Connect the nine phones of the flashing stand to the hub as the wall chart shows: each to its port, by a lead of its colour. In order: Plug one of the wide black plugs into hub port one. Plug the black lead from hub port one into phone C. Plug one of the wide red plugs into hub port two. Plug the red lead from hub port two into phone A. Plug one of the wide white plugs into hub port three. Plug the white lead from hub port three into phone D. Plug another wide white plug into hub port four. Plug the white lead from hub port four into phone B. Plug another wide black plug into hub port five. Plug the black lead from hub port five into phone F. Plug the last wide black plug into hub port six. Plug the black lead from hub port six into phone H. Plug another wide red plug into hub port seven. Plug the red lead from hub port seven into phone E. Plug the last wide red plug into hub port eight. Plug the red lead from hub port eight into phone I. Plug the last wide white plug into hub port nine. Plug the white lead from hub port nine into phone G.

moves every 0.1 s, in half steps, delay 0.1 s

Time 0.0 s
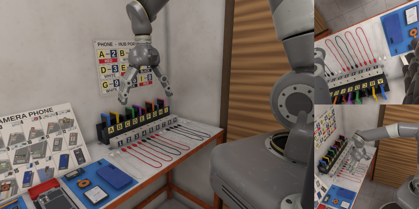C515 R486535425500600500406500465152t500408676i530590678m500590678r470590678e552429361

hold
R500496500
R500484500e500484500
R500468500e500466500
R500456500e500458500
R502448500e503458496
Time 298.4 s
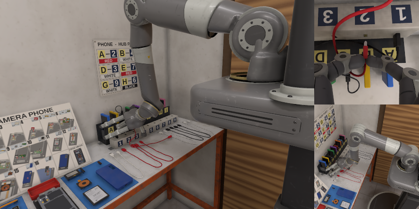C515 R449596496441557557427492432001t500485658i530626655m500509660r470626656e487462430

R498512499
R498514499
R500512500
R500510500501500498500
R498506499
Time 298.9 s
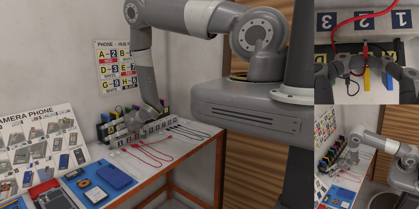C515 R449599496441556557427492432001t500485658i530626655m500509660r470626656e486464431

hold
hold
hold
R500506500
R501506498
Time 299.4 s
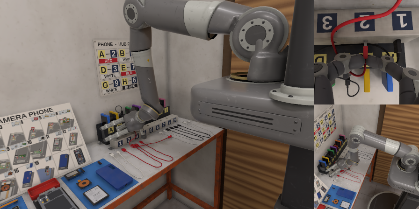C515 R449599496441557558427493432001t500485658i530626655m500509660r470626656e486465431

R502506497
R502506497
R503506495
R504506493500500500500
hold
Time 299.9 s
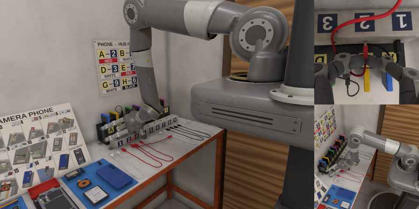C515 R449599496441556558427493432001t500485658i530626655m500509660r470626656e486465431

hold
R500506500
R499508502
hold
hold
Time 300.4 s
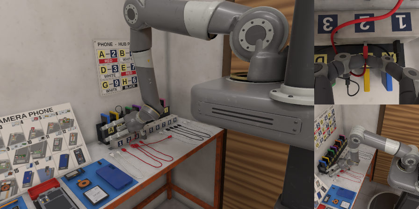C515 R449599496441556558427493432001t500485658i530626655m500509660r470626656e486465431

R500502500
R499496502
R495492504
R492492505
hold
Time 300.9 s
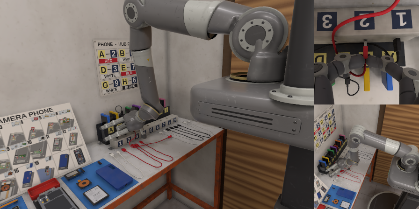C515 R449598496441556558427493432001t500485658i530626655m500509660r470626656e486464431

hold
hold
R502502501
R502504501
R502506501
R502506501
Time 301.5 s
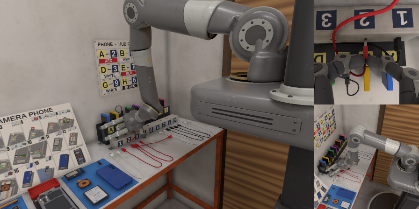C515 R449598496441556558427493432001t500485658i530626655m500509660r470626656e486464431

R500506500
R500506500
hold
hold
R498506499
hold
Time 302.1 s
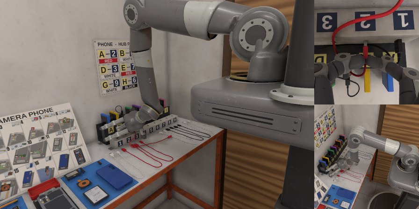C515 R449599497441556558427493432001t500485658i530626655m500509660r470626656e486465431

R499506497
R502506497
R503506495
R503506495
R504506493
R506506494
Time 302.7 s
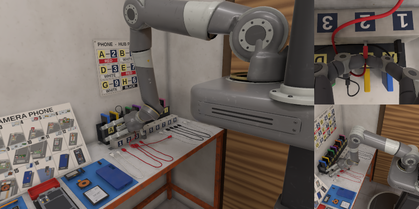C515 R449599496441556558427493432001t500485658i530626655m500509660r470626656e486465431

R506506494
R504506493
R502506497
R498508499
R497508501
